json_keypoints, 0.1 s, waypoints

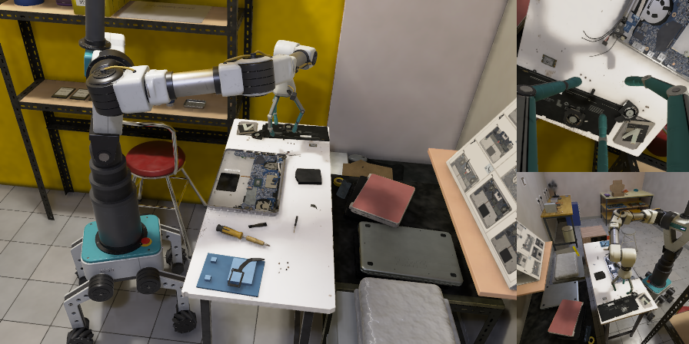R 629 32 807, 1 -1 -100, -92 38 -1, 81, tips 0 -47 200, 42 24 200, -40 23 200. Camera 183 -1361 1668, 21 78 -59, 97 -23 4
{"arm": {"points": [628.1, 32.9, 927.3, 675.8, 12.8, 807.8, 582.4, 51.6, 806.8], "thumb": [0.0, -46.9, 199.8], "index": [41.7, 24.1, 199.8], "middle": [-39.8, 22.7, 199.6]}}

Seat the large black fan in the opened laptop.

{"arm": {"points": [647.7, 65.4, 927.1, 688.3, 54.7, 807.6, 609.7, 74.5, 806.6], "thumb": [0.0, -35.9, 199.8], "index": [31.7, 18.1, 199.8], "middle": [-30.9, 17.7, 199.6]}}
